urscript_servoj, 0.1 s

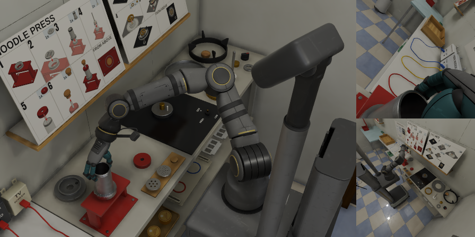R joints -136 -53 -92 100 -34 51 -34, 450 218 206, 0 0 -100, 18 98 0, 49, tips 11 3 104, 18 65 105, 3 65 105. Torso joints 536. Base. Camera -151 801 1186, 36 -63 -69, -87 -49 0
servoj([-2.3779, -0.9316, -1.5980, 1.7437, -0.5935, 0.8846, -0.5990])
rq_move(100)
set_thumb([0.011, 0.003, 0.104])
set_index([0.018, 0.065, 0.105])
set_middle([0.003, 0.065, 0.105])
set_torso([0.536])
set_base([0.000, 0.000, 0.0000])

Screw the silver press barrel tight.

servoj([-2.2842, -0.5646, -1.6575, 1.9468, -0.5630, 0.5625, -0.0547])
rq_move(147)
set_thumb([0.015, 0.021, 0.103])
set_index([0.018, 0.056, 0.103])
set_middle([0.004, 0.059, 0.103])
set_base([0.000, 0.000, -0.0002])
